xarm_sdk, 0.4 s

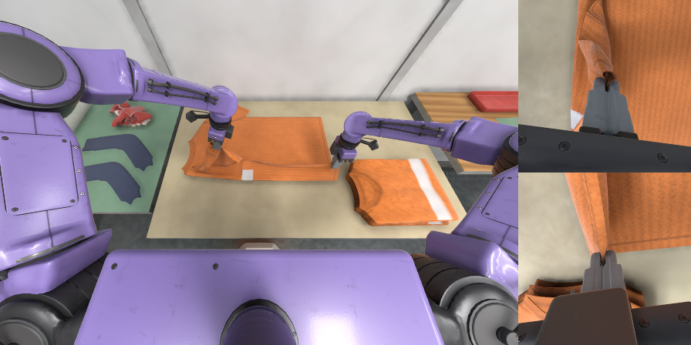R 479 -314 882, -14 0 -99, 99 0 -14, 4. L 515 159 966, 0 26 -97, 99 -15 -4, 3. Base. Head 0 62. Camera 115 0 1501, 47 0 -88, 0 -100 0
right.set_servo_cartesian([478.7, -314.5, 881.6, -172.0, -0.1, 90.2])
right.set_gripper_position(37)
left.set_servo_cartesian([515.3, 158.7, 965.9, -177.4, -14.8, 80.4])
left.set_gripper_position(26)
base.move(0.0, 0.0, 0.0)
head.move(0.0, 62.0)

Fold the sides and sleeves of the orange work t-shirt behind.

right.set_servo_cartesian([490.5, -313.6, 877.7, -170.8, -0.1, 90.2])
right.set_gripper_position(0)
left.set_servo_cartesian([544.0, 159.6, 956.3, -176.4, -13.5, 76.3])
left.set_gripper_position(0)
base.move(-0.1, 0.0, 0.0)
